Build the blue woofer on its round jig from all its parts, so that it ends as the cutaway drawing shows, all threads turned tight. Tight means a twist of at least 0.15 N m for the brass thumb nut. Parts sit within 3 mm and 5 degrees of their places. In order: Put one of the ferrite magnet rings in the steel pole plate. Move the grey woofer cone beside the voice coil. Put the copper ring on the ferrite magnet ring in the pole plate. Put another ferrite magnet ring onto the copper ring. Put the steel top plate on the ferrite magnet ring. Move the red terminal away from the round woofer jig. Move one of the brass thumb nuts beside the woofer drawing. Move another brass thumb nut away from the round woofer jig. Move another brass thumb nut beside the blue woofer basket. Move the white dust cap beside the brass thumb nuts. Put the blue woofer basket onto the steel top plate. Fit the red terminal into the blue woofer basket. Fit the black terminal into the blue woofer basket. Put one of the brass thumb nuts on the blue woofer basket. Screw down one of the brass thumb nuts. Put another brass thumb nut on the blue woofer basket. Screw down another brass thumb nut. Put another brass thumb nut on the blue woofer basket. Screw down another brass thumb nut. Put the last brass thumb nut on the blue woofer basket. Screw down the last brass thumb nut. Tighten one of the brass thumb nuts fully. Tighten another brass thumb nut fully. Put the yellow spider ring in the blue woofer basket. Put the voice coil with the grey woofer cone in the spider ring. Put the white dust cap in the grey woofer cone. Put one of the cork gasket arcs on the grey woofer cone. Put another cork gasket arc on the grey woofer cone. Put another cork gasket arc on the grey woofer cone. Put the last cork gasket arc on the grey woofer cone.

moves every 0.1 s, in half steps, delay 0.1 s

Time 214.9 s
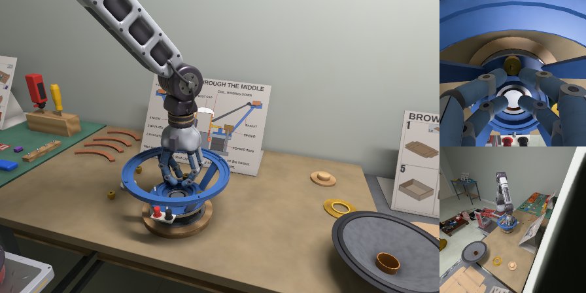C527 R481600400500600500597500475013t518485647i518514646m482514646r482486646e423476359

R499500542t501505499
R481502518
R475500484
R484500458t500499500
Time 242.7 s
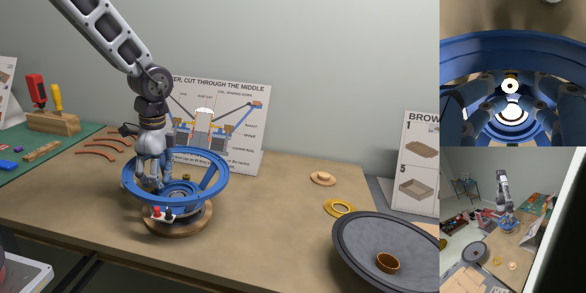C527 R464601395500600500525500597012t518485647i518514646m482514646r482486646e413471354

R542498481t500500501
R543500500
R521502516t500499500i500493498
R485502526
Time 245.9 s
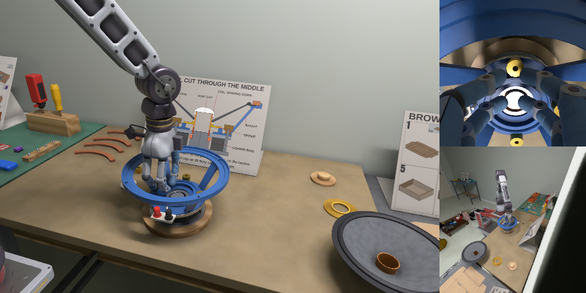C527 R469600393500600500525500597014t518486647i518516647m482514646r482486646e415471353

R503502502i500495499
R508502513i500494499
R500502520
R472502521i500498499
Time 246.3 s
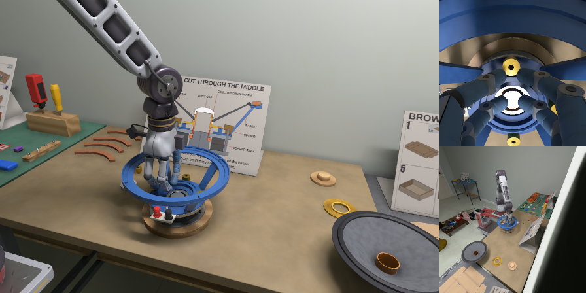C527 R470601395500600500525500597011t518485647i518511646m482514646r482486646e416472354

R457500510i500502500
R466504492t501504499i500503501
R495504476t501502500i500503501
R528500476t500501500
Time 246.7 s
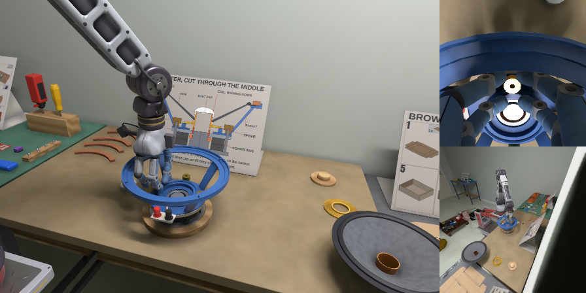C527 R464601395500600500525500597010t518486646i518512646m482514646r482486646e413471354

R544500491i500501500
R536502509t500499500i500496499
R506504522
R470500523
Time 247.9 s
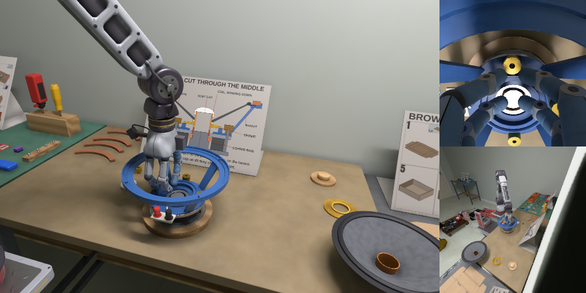C527 R471601394500600500525500597013t519486647i518514646m482514646r482486646e416472354

R456500512t500502499
R466504492
R495504476
R529500474
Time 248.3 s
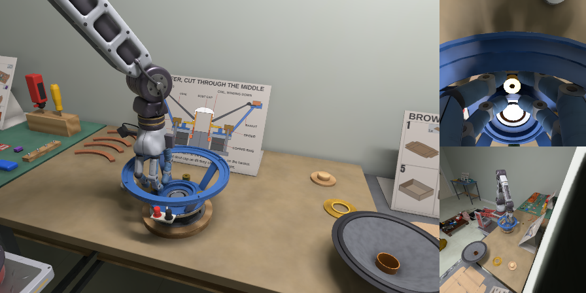C527 R464601395500600500525500597011t518486646i518514647m482514646r482486646e413471354

R544500491
R536502509
R505504524i500497500
R469500524
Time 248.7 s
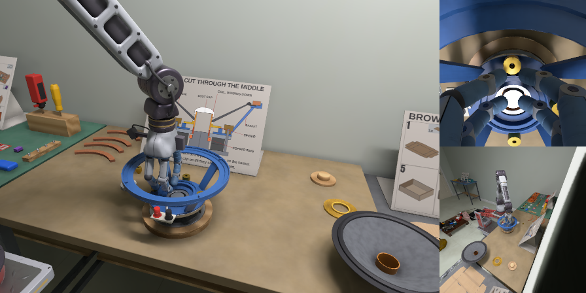C527 R471601394500600500525500597012t518486647i518514647m482514646r482486646e416472354

R456500512
R466504489
R495504476
R528500476
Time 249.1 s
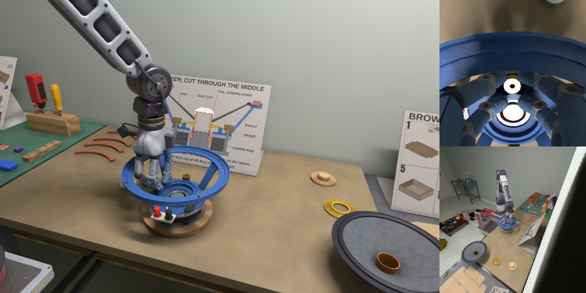C527 R464601394500600500525500597011t518486646i518514647m482514646r482486646e413471354

R543500492
R537502508
R506506522
R470500523
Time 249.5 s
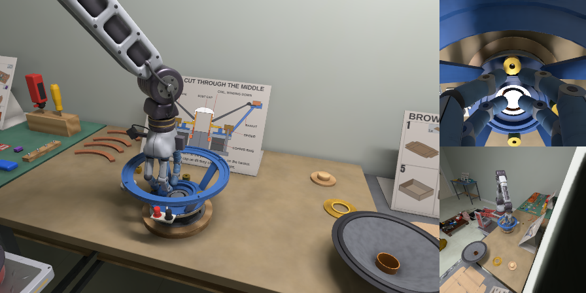C527 R471601394500600500525500597012t518486646i518514647m482514646r482486646e416472354

R456498512
R464504491
R494504478
R526500479
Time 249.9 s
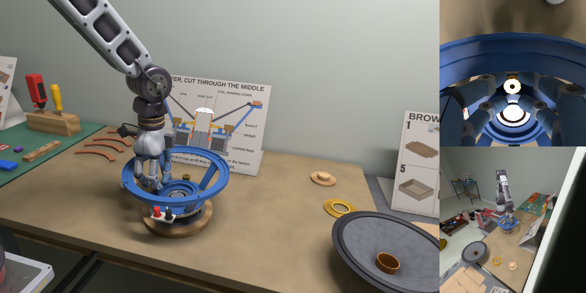C527 R464601395500600500525500597011t518486646i518514647m482514646r482486646e413471354

R537500490
R532500494
hold
hold
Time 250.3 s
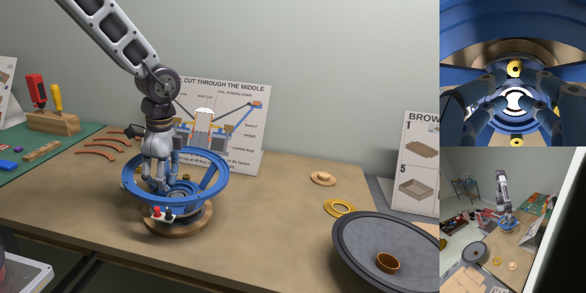C527 R469600393500600501525500597013t518486646i518516647m482514646r482486646e415471353

Ri500497500
Rt500496500i500501500m500504500r500496500
Rt500493500i500505500m500508500r500493500
Rt500490500i500510500m500510500r500490500
Ri500512500m500508500
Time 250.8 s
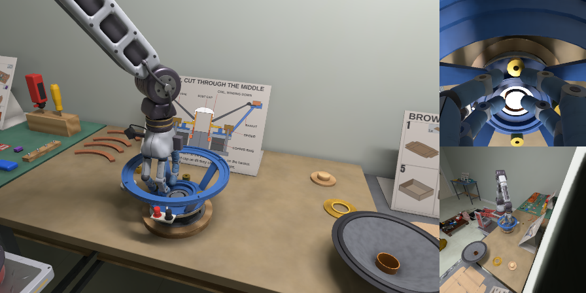C527 R469600393500600500525500597020t518481646i518517646m482519646r482481646e415471353

hold
Ri500503500
R500492503t500499500i500499500
R501478506
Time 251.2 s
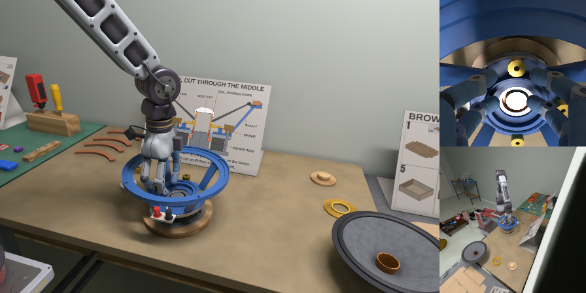C527 R469601393500600500525500597035t518475646i518527646m482525647r482475647e415472354

R501454506
R502428507
R496420515500496500500
R488434533500490500500
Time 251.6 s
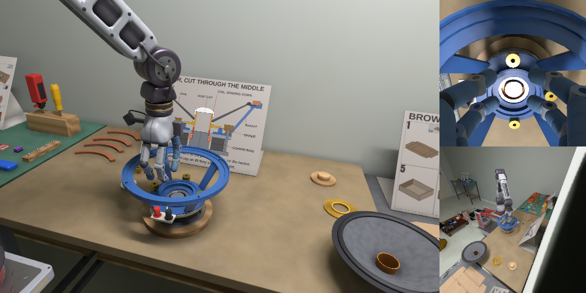C527 R470589394500600500525500597035t518475646i518525646m482525647r482475647e410470350

R471458558499482502500
R457478585499474502500
R447492600500468500500
R443498607500466500500
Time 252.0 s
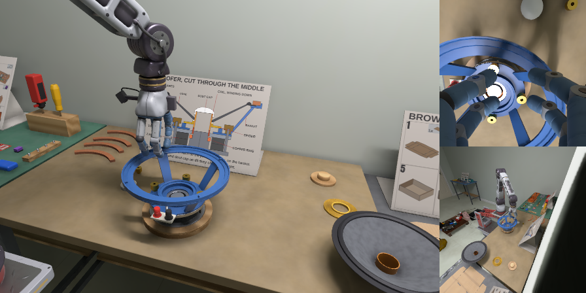C527 R463581408500600499510501599035t518475646i518525646m482525647r482475647e406469351

R446508602502468501500
R455526591502472501500
R462550574502476501500
R469580559502480501500
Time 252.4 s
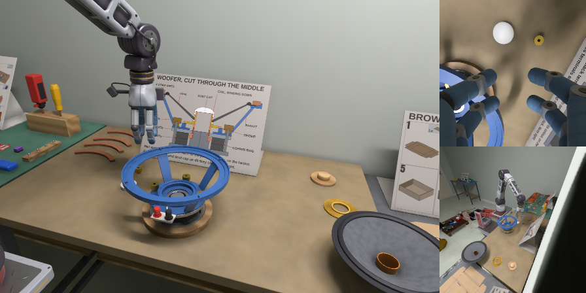C527 R452585428500600499489501599035t518475646i518525646m482525647r482475647e406471361

R473598550502484501500
R475604546502486501500
R480592537501488498500
R489566522
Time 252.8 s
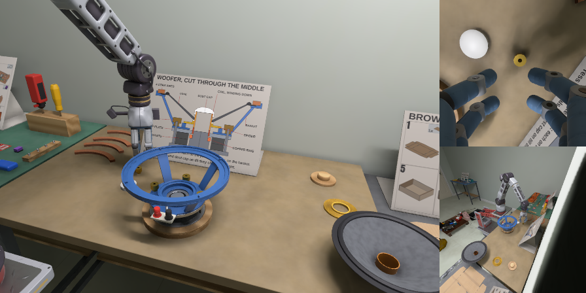C527 R446605438500600499477501597035t518475646i518525646m482525647r482475647e410478376

R494538508
R499516502502500501500
hold
hold
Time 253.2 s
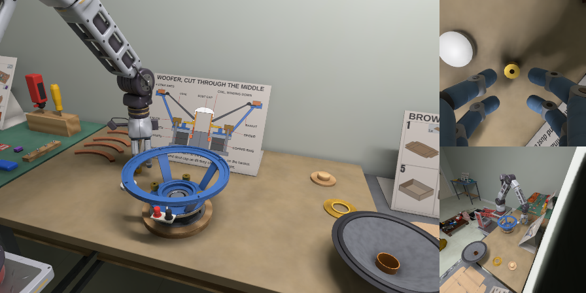C527 R445612440500600500475500597035t518475646i518525646m482525647r482475647e413482382

hold
R503514500
R502528501500498500500
R502532501
R500522500
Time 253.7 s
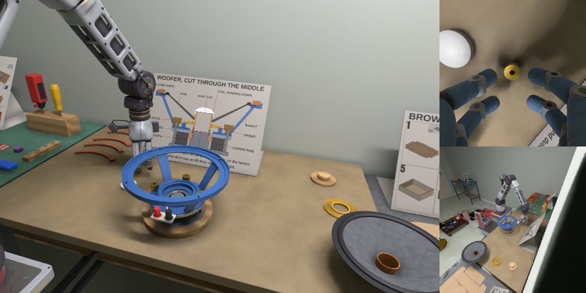C527 R445614440500600500475500597035t518475646i518525646m482525647r482475647e414483384

R500514500
hold
hold
hold
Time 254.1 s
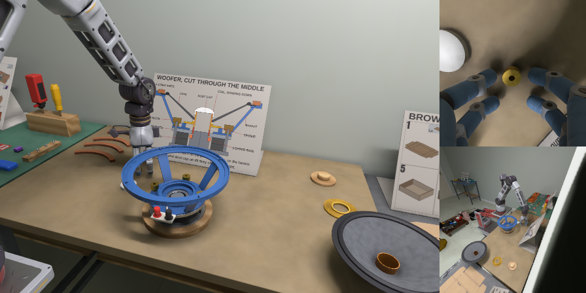C527 R445618440500600500474500597035t518475646i518525646m482525647r482475647e415485386

Rt500503500i500497500m500497500r500503500
Rt500504500i500496500m500495500r500505500
Rt500504500
Rt500504500i500496500m500495500r500505500
Rt500504500i500496500m500495500r500505500
Rt500504500i500496500m500495500r500505500
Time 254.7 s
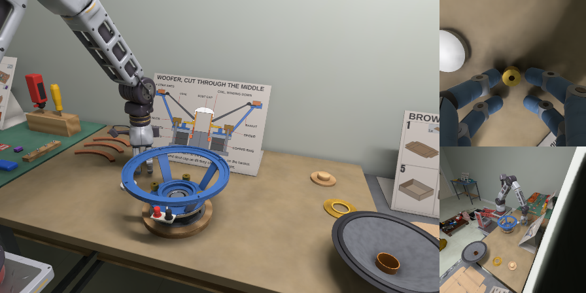C527 R445618440500600500474500597026t518480646i518521646m482520647r482480647e415485386

Rt500504500i500496500m500495500r500505500
Rt500504500i500496500m500495500r500505500
Rt500499500i500499500m500495500r500505500
Rt500499500i500501500m500495500r500505500
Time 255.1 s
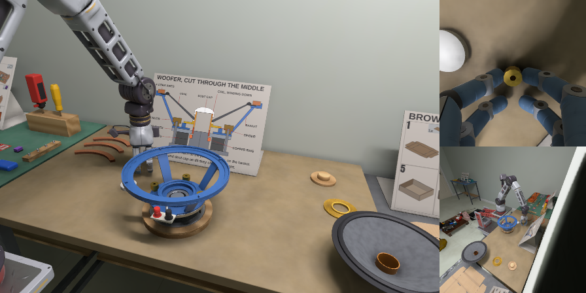C527 R445618440500600500474500597018t518484647i518518646m482514647r482486647e415485386

Rm500495500r500505500
Rm500495500r500505500
Rm500495500r500505500
Rt500504499i500496499m500496498r500504498
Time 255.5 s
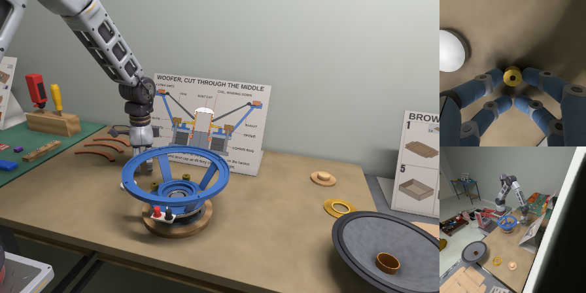C527 R445618440500600500474500597020t518483647i518518647m482508647r482492647e415485386

Rt500508497i500489496m500491495r500510495
Rt500512496i500483494m500485492r500515492
Rt500512495i500483493m500485492r500515492
Rt500511496i500484494
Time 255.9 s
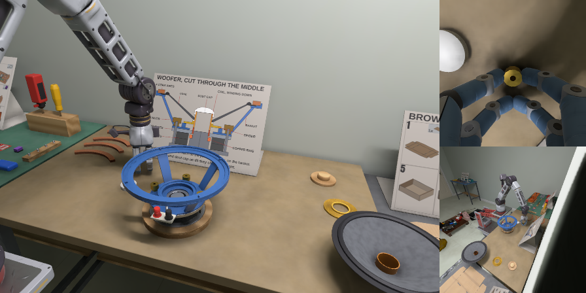C527 R445618440500600500474500597016t518485646i518516646m482506646r482494646e415485386

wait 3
R500498500
R500490500
R500480500
R500472500
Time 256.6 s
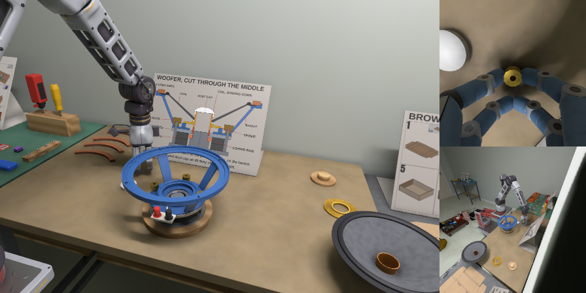C527 R445616440500600500474500597015t518485646i518516646m482506645r482495646e414484385

R500472500
R500480500
hold
hold
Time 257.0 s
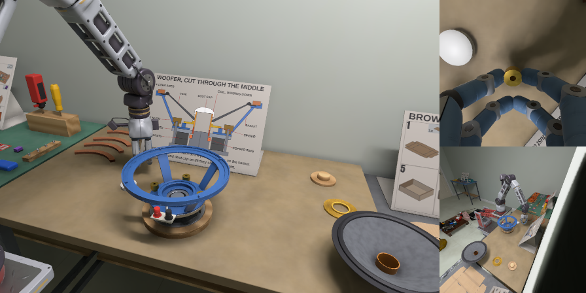C527 R445612440500600500474500597015t518485646i518516646m482506645r482495646e413482382

hold
R505486494500496500500
R508470486500492500500
R514442471500486500500
R520422463500480500500
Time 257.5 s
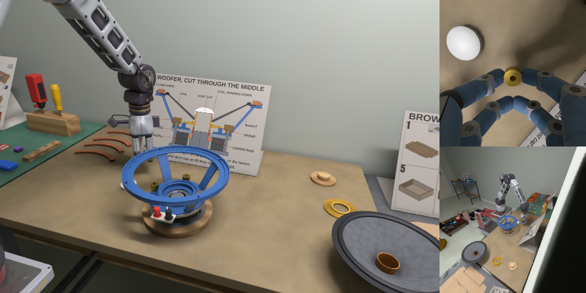C527 R446608438500600500471500596015t518485646i518516646m482506645r482495646e412481380

R526404452500474500500
R530404447500472500500
R535408436500466500500
R541424428500460500500
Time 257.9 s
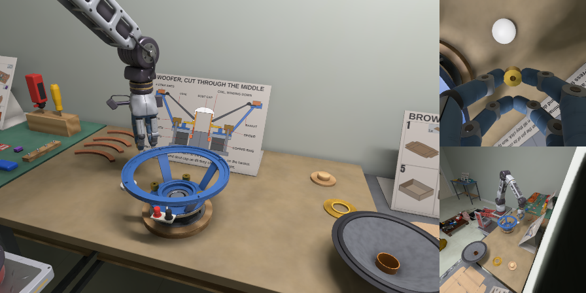C527 R452588428500600500453500588015t518485646i518516646m482506645r482495646e408473366

R547450413500454500500
R551480406498450499500
R551508408498450499500
R546526415497454500500
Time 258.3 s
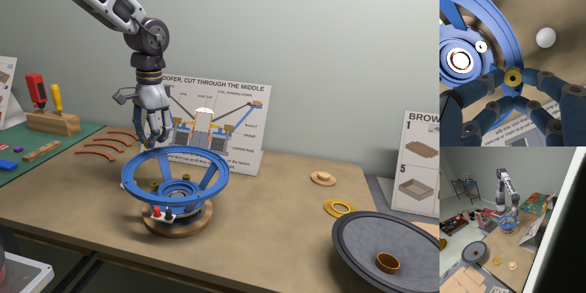C527 R462580410500600501427500568015t518485646i518516646m482506645r482495646e405469353

R546542415497454500500
R547552413498452499500
R545556416500456500500
R539552427500462500500
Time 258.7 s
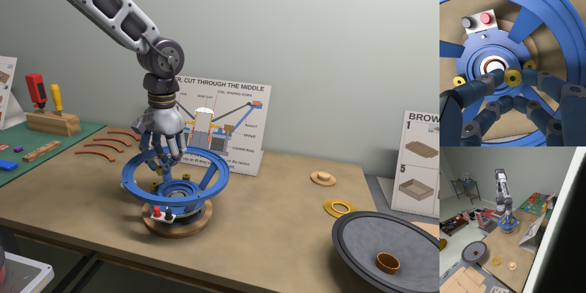C527 R472589392500600500408500540015t518485646i518516646m482506645r482495646e409469349

R525544454498474499500
R511536478498486499500
R502522494
hold
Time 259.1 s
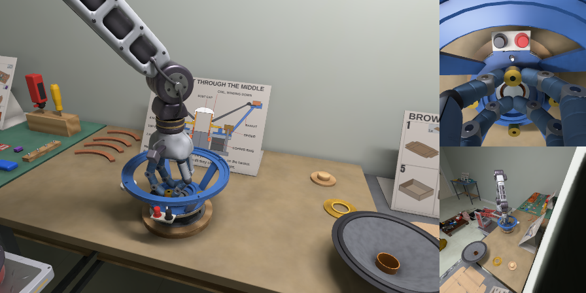C527 R477598384499600500403499525015t518485646i518516646m482506645r482495646e416471349

hold
hold
R496500492500502497500
R495502484
R495508484
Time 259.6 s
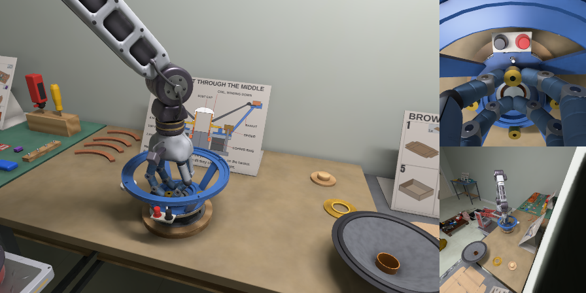C527 R477598383500600500403500525015t518485646i518516646m482506645r482495646e416471349

R497514490
R498518496
R498516499
R500510500
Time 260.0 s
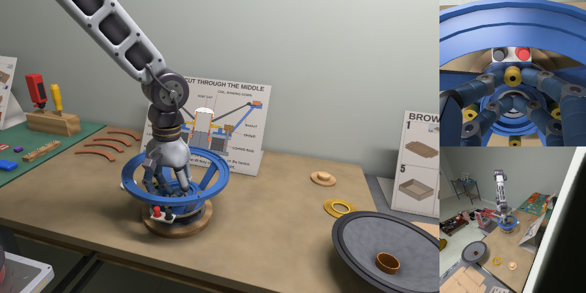C527 R476600381501600500403501525015t518485646i518516646m482506645r482495646e417471349

R500504500
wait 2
Rt500506498i500492498m500492497r500507497
Rt500501500i500499500m500499500r500501500
Rt500499500i500501500m500501500r500499500
hold
Rt500499499i500501499m500501499r500500499
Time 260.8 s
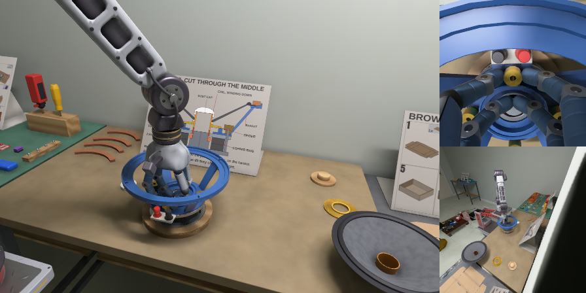C527 R476602381501600500403501525019t518483647i518518646m482507646r482493646e417471349

Rt500499500r500499500
Rt500497500i500503500m500503500r500497500
Rm500502500
Rt500499500m500504500r500496500
Ri500500501m500507500r500493500
R500498503t500501500m500507501r500493501
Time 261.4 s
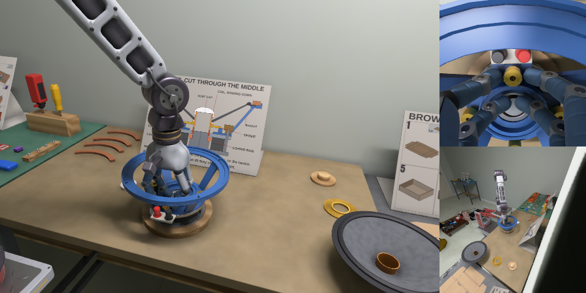C527 R476602381501600500403501525024t518480646i518521646m482510646r482490646e418471349

R501494506t500501500i500498500m500506501r500494501
R502492511i500498500
R504492515i500498500
R504496515
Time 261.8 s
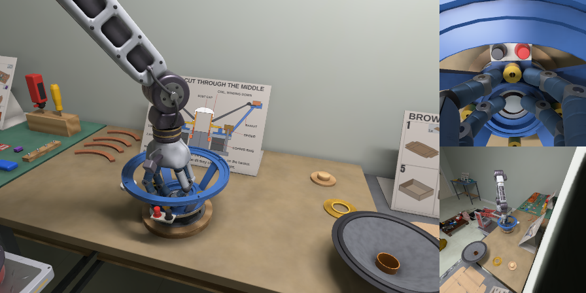C527 R476601382501600500403501525022t518482646i518519647m482517646r482483647e417471350

hold
hold
hold
R493500502t500503500i500496500m500497500r500504500
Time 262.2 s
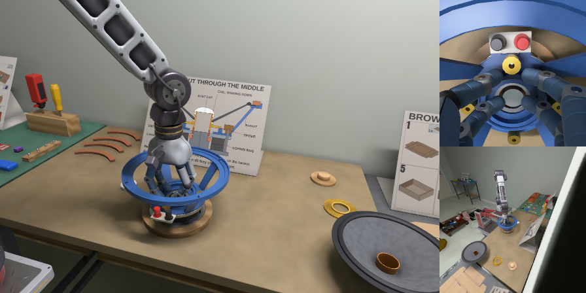C527 R476600384501600500403501525021t518482646i518518647m482518646r482482647e417472350

R486498502t500503499i500495498m500495498r500505498
R485498484t500514495i500479492m500480492r500521491
R488500463t501500500i500499500m500499500r500501500
R502502464t501506499i500497500m500498500r500503500
